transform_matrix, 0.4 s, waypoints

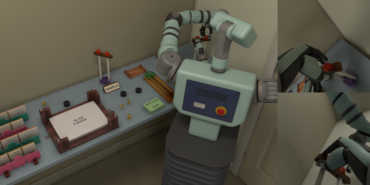R 563 211 198, 82 57 0, 0 0 100, 2, tips 13 29 104, 13 48 106, 6 38 52. L 600 151 221, 0 0 -100, -53 -85 0, 31, tips 13 -18 105, 20 -61 105, 6 -61 105. Base. Camera -1104 -78 1221, 70 28 -66, 37 -93 0
right matrix: -0.570 0.004 0.822 0.563 0.822 -0.001 0.570 0.211 0.003 1.000 -0.003 0.198; gripper: 0.002; thumb: 0.013 0.029 0.104; index: 0.013 0.048 0.106; middle: 0.006 0.038 0.052
left matrix: 0.845 -0.534 0.004 0.600 -0.534 -0.845 -0.003 0.151 0.005 0.000 -1.000 0.221; gripper: 0.031; thumb: 0.013 -0.018 0.105; index: 0.020 -0.061 0.105; middle: 0.006 -0.061 0.105
base: 0.000 0.000 0.000

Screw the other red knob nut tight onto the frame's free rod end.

right matrix: -0.570 0.006 0.821 0.562 0.821 0.001 0.570 0.212 0.002 1.000 -0.006 0.197; gripper: 0.000; thumb: 0.017 0.058 0.090; index: 0.021 0.013 0.084
left matrix: 0.844 -0.536 0.002 0.600 -0.536 -0.844 -0.004 0.152 0.003 0.002 -1.000 0.221; gripper: 0.027; thumb: 0.013 -0.021 0.105; index: 0.020 -0.059 0.105; middle: 0.006 -0.059 0.105
